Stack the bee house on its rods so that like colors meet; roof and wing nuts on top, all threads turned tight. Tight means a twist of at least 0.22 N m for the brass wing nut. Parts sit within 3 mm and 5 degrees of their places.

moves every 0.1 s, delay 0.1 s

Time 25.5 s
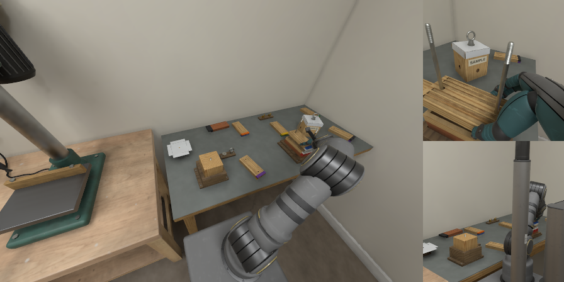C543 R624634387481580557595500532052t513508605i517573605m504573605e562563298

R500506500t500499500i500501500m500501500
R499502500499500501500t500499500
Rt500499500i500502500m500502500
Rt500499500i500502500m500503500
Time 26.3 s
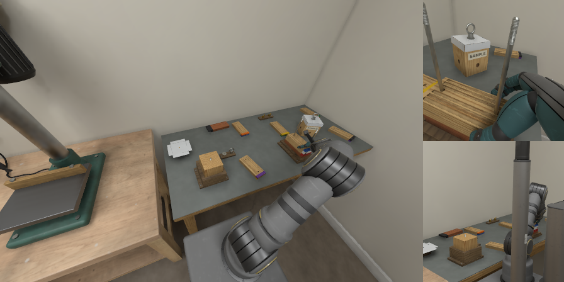C543 R624635387481580557595500531075t513497604i517585605m504584605e562564298

R499499500i501497500m500498500
Rt500501500
hold
Rt500501500
hold
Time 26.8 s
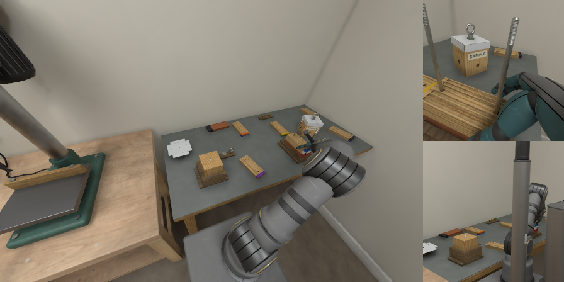C543 R624635387481580557595500531072t513497604i518582605m504582605e562564298

hold
R501488498
R501474496
R500455496
R498441498
R496431501500499500500
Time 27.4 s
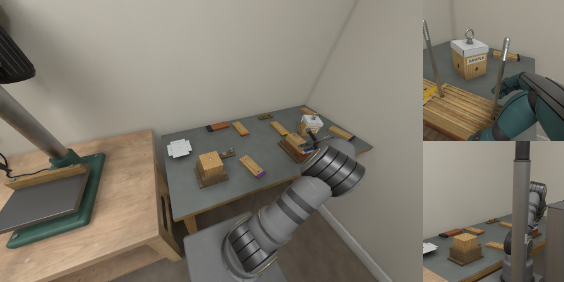C543 R625625386481580557595500532072t513497604i518582605m504582605e558560297

R491427504
R480432512500498500500
R467442521
R454462531500498500500
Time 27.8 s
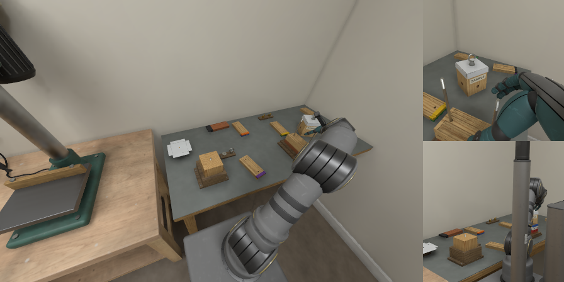C543 R621606388480580557594500533072t513497604i518582605m504582605e550556297

R444482537
R440503540500498500500
R439517540
R441529539500498500500
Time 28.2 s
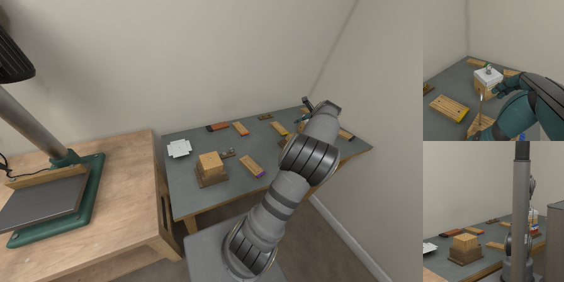C543 R605600399479580557594500534072t513497604i518582605m504582605e542554301

R443536538
R445542537500498500500
R446544536
R447544535500498499500
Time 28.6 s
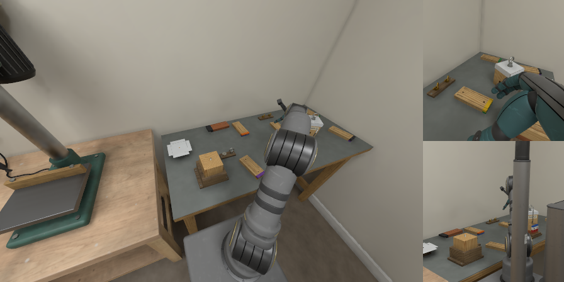C543 R585613412478580556593500536072t513497604i518582605m504582605e536556308

R447544535
R447544535
R447544535500498500500
R447544535
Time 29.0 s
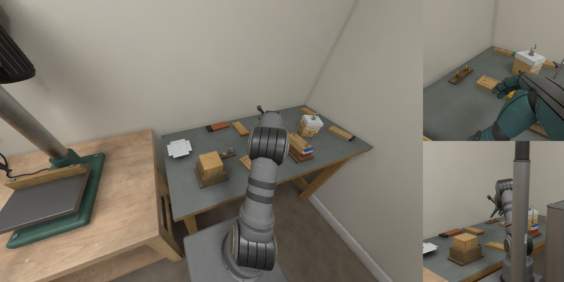C543 R571625421478580556593500537072t513497604i518582605m504582605e527562318

R449542533
R455537529500499500500
R463530523
R477519515
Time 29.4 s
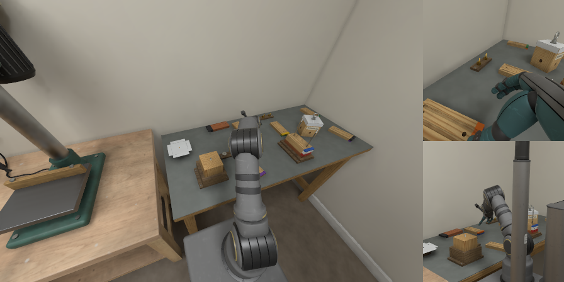C543 R555639432477580555592500539072t513497604i518582605m504582605e518572326

R488510508
hold
hold
hold
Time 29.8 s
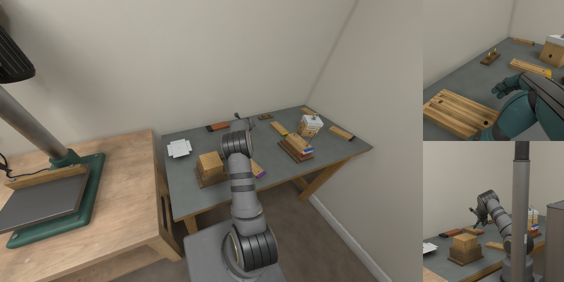C543 R551641434477580555592500539072t513497604i518582605m504582605e516574328

R498508504
R497515507
R496523509
R497525508500501500500
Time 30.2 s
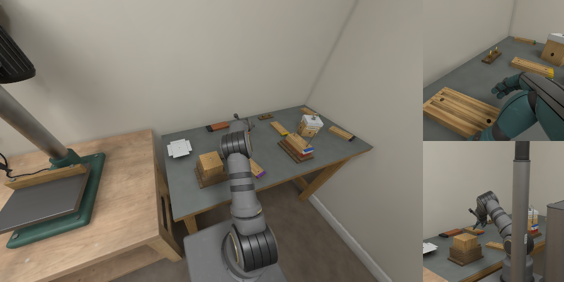C543 R551646436477580555592500539072t513497604i518582605m504582605e516577330

R498522505
R499517503
hold
R501505500
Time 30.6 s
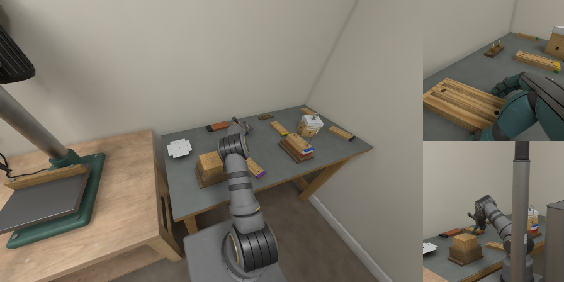C543 R550651437477580555592500538072t513497604i518582605m504582605e515582332

hold
Rt500504500i500498500m499497500
Rt500510500i500492500m499491500
Rt500513500i500489500m499487500
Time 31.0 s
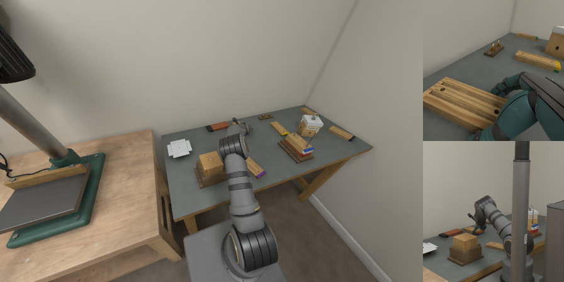C543 R550651437478580556592499538066t513501604i518579606m505581605e514582332

Rt500512500i500489500
Rt500505500i500491499m499489500
Rt501513499i499493500m499498500
Rt502528496i499485499m499494500
Rt503540490i499478497m499490499
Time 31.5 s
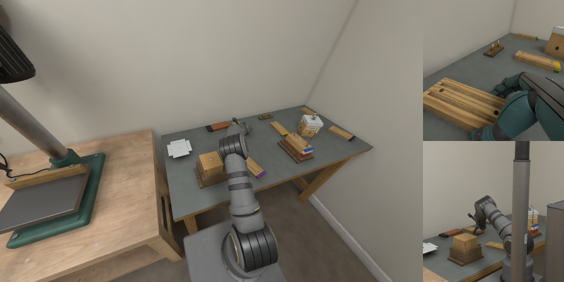C543 R551651438478580556592499538054t512506604i518572605m505573605e514582332

Rt503537491i499476497
Rt503538489i499474495m499486498
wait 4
R501491499t503536490i500474496m500487498
R504479497t503535490i500475496
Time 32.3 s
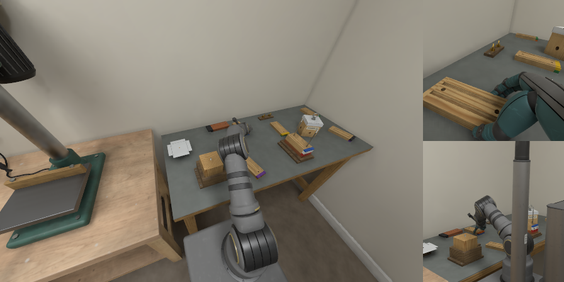C543 R550651438478580556592499538051t512509605i517573605m504574605e514582332

R515466491t503534491i500476496m500488498
R528457484t503533492i500477497
R540453478500501500500t503532492e530463478
R547451475i500478497
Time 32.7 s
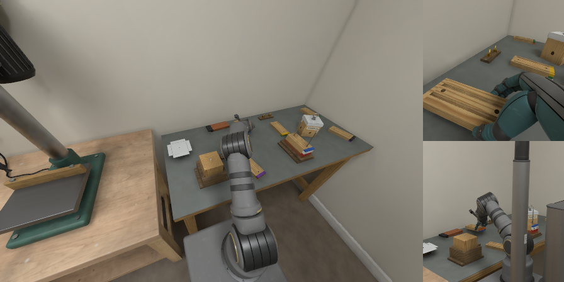C543 R555641434477580555593500538052t512509605i518573605m504574605e519573328

R550450473
R551450472500501500500
R551450472
R551450472500501500500
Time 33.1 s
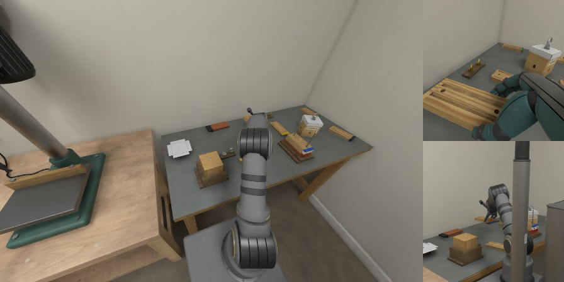C543 R571626426478580556593500537052t512509605i518573605m504573605e530563319

R551450472500501500500
R550450472500501500500
R550451472500502500500
R550451472
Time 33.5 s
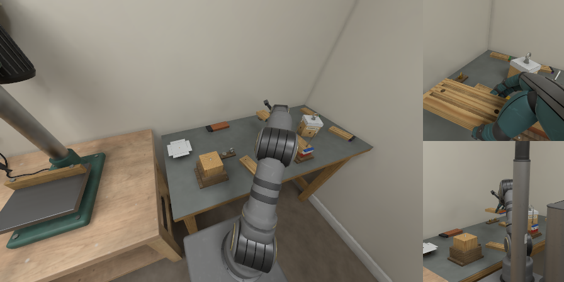C543 R586611417479580556593500536052t512509605i518573605m504573605e538559311

R552452472
R554456471501501500500
R557466469
R561477467500501500500
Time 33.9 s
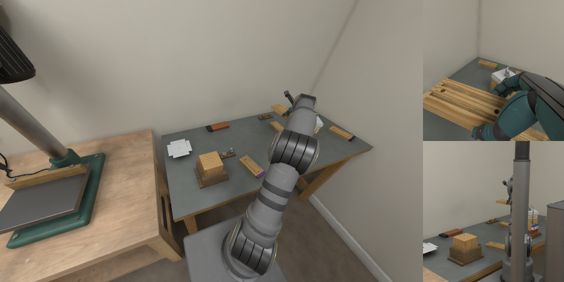C543 R603597408479580556594500534052t512509605i518573605m504573605e545558306

R563488466500501500500
R562495466500502500500
R555500470
R544501475
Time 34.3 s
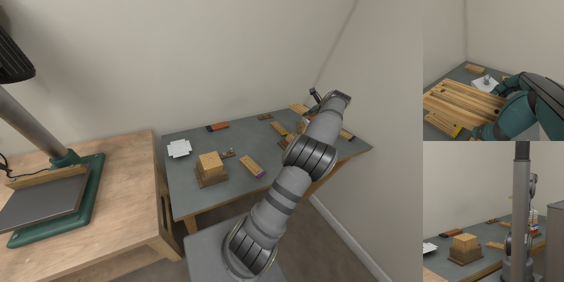C543 R622592398480580557594500533052t512509605i518573605m504573605e554561304

R528501484
R514501492
hold
R501500500
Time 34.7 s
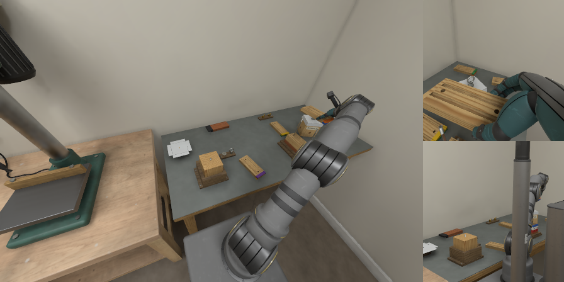C543 R631593393480580557595500533052t512509605i518573605m504573605e558563303

hold
hold
R491502494501500500500
R483505487502501500500
R478509483
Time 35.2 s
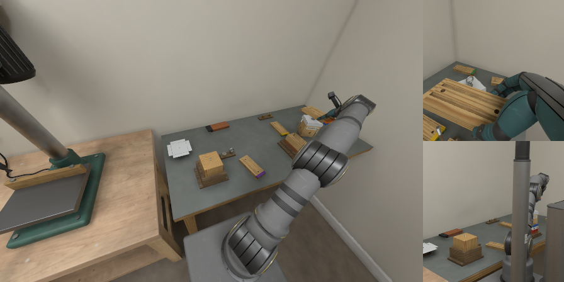C543 R630593392480580557595500533052t512509605i518573605m504573605e556561301

R479513484502501501500
R486517490
R493519495
R497516499
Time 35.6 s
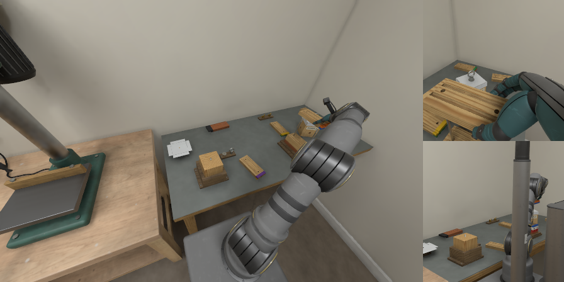C543 R625597387481578559595500531052t512509605i518573605m504573605e552556297

R499511500
R499507500
R499505500
R499505500
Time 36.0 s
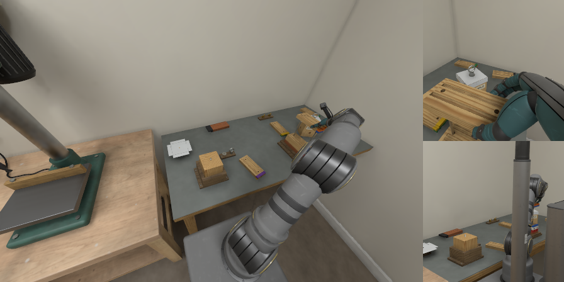C543 R624601387480578559595500532052t512509605i518573605m504573605e552556296

R500505500
R500505500
R500504500
hold
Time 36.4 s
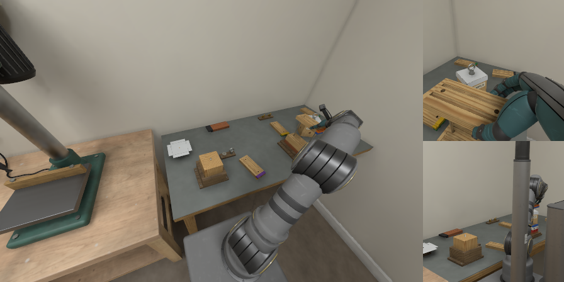C543 R624603387480578559595500531052t512509605i518573605m504573605e552556296

hold
hold
R499512501
R499526501
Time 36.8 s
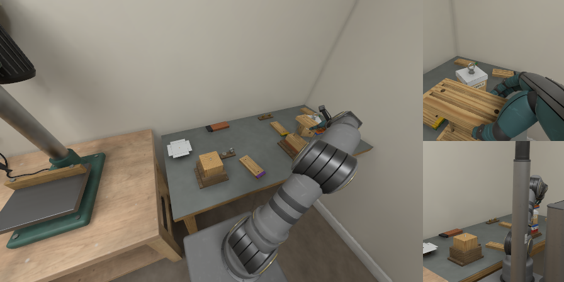C543 R624604387480578559595500532052t512509605i518573605m504573605e552556296

R500544501
R500555500
R500559499
R499555500
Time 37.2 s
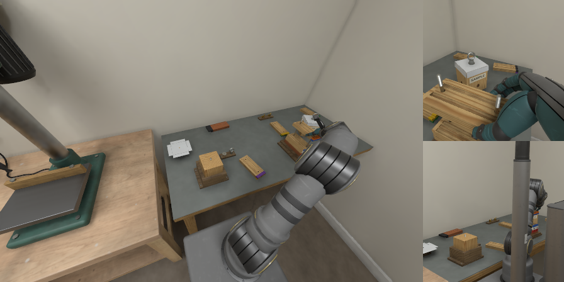C543 R624619387480578559595500532052t512509605i518573605m504573605e556559297

R499543500
R500530500t502525495i499483498m500491499
R500517500t500509499i500494500m500497500
Rt500499500i500501500m500501500
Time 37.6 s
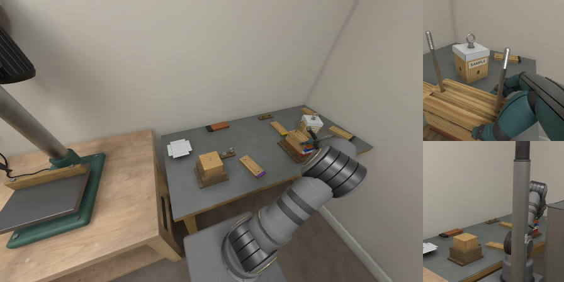C543 R624630387480578559595500532053t512508604i518573605m504574605e561562297

Rt500499500
Rt500499500i500502500m500502500
Rt500499500i500502500m500503500
Rt501495500i500506500m500506500
Rt501489499i500510500m500510500
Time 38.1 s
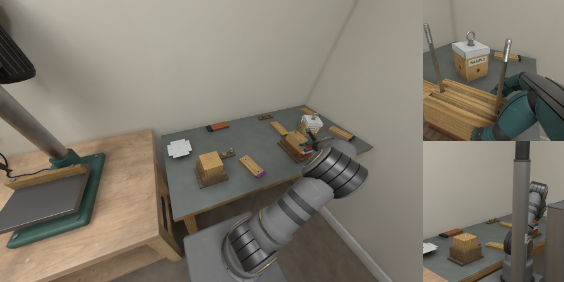C543 R624631387480578559595500532058t512505604i518576605m504577605e561563297

Rt501491500i500508500m499508500
Rt500495500i500502500m499503500
Ri500497500m500498500
Rt500501500m500497500
hold
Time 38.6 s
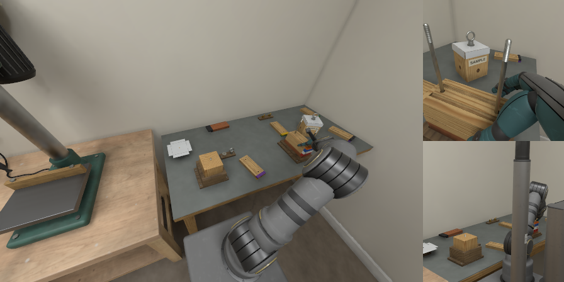C543 R624631387480578559595500532073t513496604i518581605m504582605e561563297

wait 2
R500488498
R501474495
R501454496500499500500
R499440498
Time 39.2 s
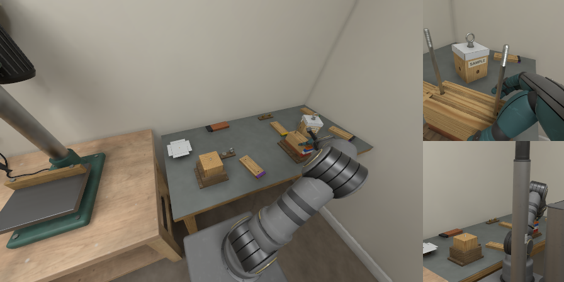C543 R624625386480578559595500532072t513497604i518581605m504582605e559560296

R496430504499498500500
R491429510499498500500
R481438524499497499500
R471452538
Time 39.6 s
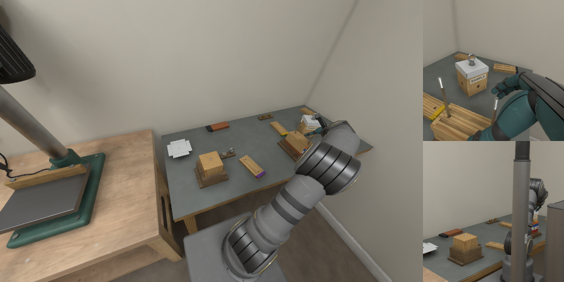C543 R623606387479579558594500533072t513497604i518581605m504582605e552557297

R461471550499497499500
R457486555
R460498551500498500500
R467504542
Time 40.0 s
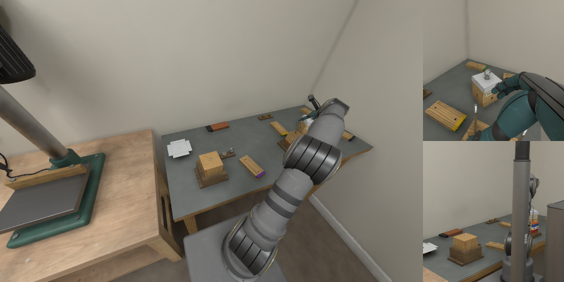C543 R612597402478579557593500536072t513497604i518581605m504582605e548558305

R479504527500499500500
hold
R496501505
hold
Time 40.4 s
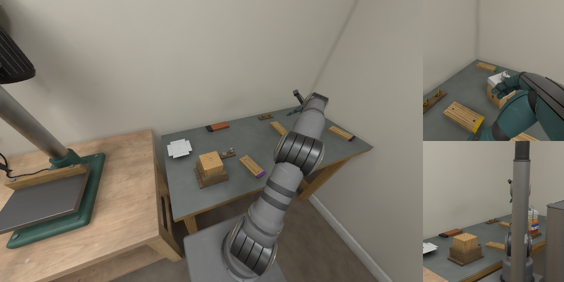C543 R605598410478579557593500537072t513497604i518581605m504582605e547560309

hold
hold
B500496500
B501488500
B502478500
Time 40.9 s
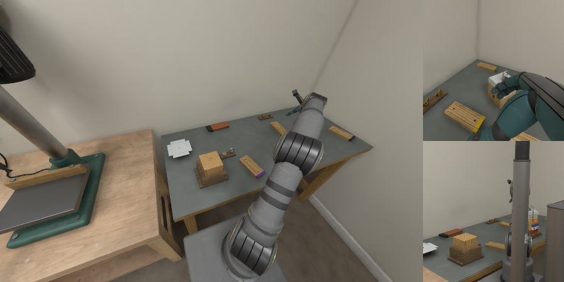C543 R606598411478579557593500537072t513497604i518581605m504582605e548560309

B503469500
B503460500
B504453500
B504446500
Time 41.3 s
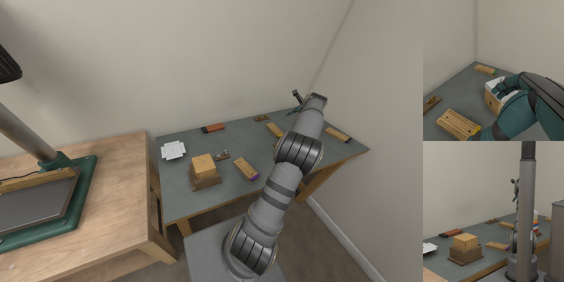C543 R606598411478579557593500537072t513497604i518581605m504582605e549560310

B505439500
R500500501 B505434500
B506430500
B506427500
